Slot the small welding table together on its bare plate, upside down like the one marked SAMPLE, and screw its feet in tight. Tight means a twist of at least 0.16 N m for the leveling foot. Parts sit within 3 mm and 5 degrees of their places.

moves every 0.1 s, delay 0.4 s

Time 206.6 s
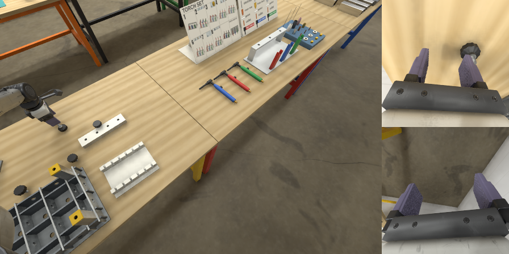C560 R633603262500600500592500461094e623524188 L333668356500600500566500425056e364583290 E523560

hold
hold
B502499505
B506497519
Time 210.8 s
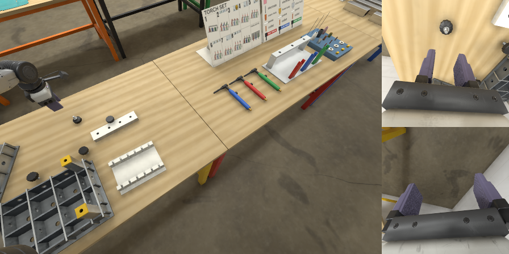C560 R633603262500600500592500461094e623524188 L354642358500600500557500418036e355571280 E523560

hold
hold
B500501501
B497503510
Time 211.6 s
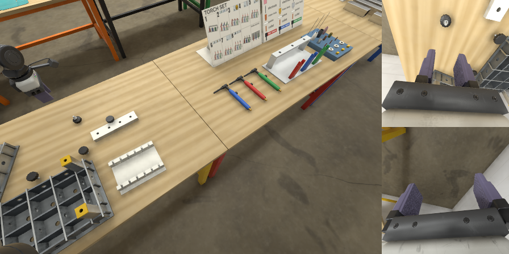C560 R633603262500600500592500461094e623524188 L354630358500600500557500418036e353570277 E523560

B483515555
B487512543
B492507526
hold
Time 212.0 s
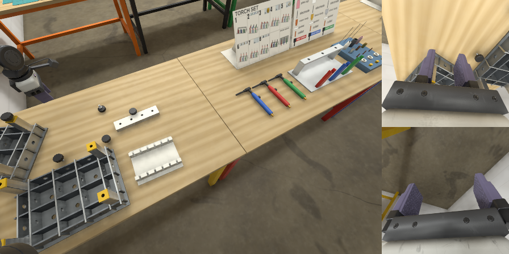C560 R633603262500600500592500461094e624524185 L354630357500600500557500418036e356570281 E523560

hold
hold
hold
hold
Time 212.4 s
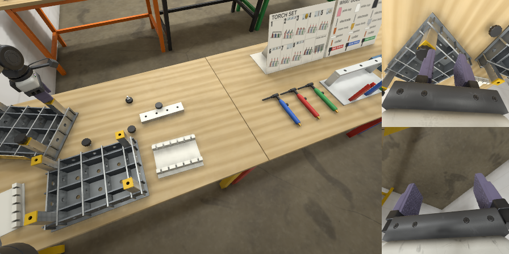C560 R633604262500600500592500461094e623524188 L354630357500600500557500418036e354570278 E523560

hold
hold
hold
hold
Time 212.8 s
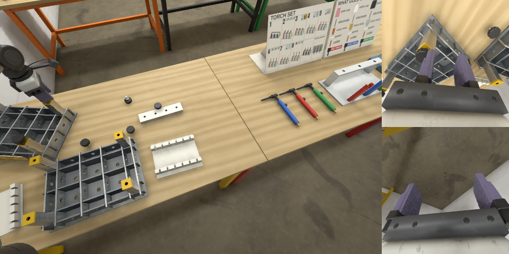C560 R633603262500600500592500461094e623524188 L354630357500600500557500418036e353570277 E523560

L513506497500505500500
L528513494500511500500
L538518491500514500500
L541520490500515500500
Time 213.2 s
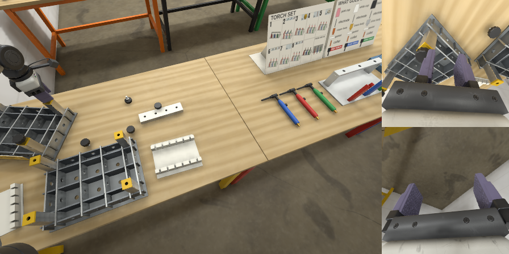C560 R633603262500600500592500461094e623524188 L354630357500600500557500418036e353570277 E523560

L542520490500516500500
L542521490500517499500
L542521490500517499500
L542521490500516500500
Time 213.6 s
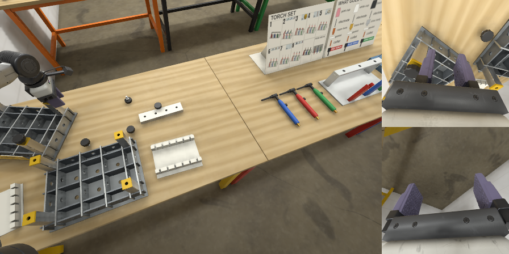C560 R633603262500600500592500461094e623524188 L366636355500600500543500410036e352570276 E523560

L543520490500516500500
L543520490500516500500e510499516
L542520490500516499500e513500517
L541519491500516499500
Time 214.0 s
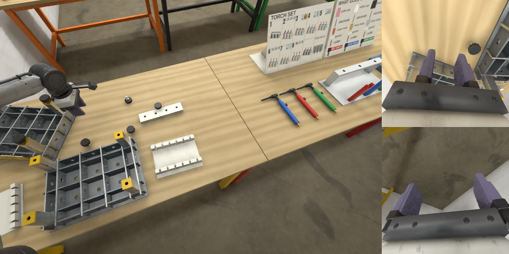C560 R633603262500600500592500461094e623524188 L385645350500600500519500402036e354571279 E523560

L534517491499514500500
L526512494500510500500
L513507497500505500500
L504502499
